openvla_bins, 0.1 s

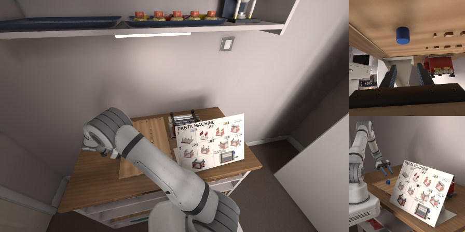R -236 207 742, 82 31 49, -21 -63 75, 47. Base. Camera 1608, 0 -74 -67

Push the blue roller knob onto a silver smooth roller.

125 131 129 129 128 126 108 128 128 128
